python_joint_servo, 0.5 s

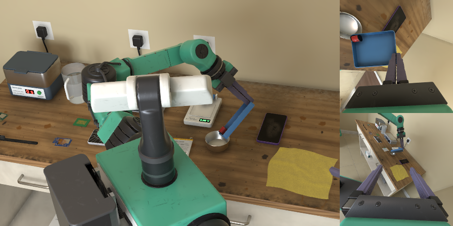R joints 49 48 -14 109 120 -85 126, 451 -84 343, 0 92 -39, 95 12 30, 80. L joints 45 92 -52 85 -62 53 73, 510 394 179, 56 -29 -78, 82 9 56, 2. Torso joints 737. Camera -232 -732 1159, 32 73 -60, 89 -45 -8
right.servo_j([0.849, 0.833, -0.252, 1.910, 2.099, -1.478, 2.205])
right.gripper.move(0.080)
left.servo_j([0.792, 1.602, -0.902, 1.481, -1.084, 0.918, 1.279])
left.gripper.move(0.002)
torso.move(0.737)

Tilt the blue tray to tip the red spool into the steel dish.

right.servo_j([0.851, 0.832, -0.253, 1.907, 2.098, -1.479, 2.205])
left.servo_j([0.928, 1.813, -1.350, 1.612, -0.391, 0.549, 0.849])
left.gripper.move(0.000)
